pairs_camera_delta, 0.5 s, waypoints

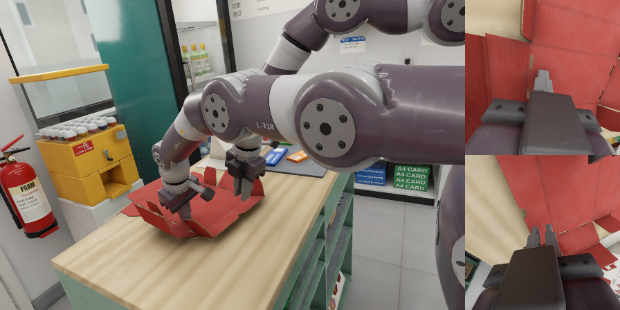R 26 101 753, -6 84 54, -71 -42 57, 15. L -127 165 759, 3 77 64, 64 -51 58, 0. Base. Camera 432, -14 -92 -37

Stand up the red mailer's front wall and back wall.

R: position x=+17 y=+7 z=-14 rotation rx=+10.7 ry=-8.4 rz=+10.0 grip=+12 | L: position x=+3 y=+7 z=+0 rotation rx=-0.4 ry=+0.2 rz=-0.3 | base forward=+0 left=+0 turn_left=+0.0
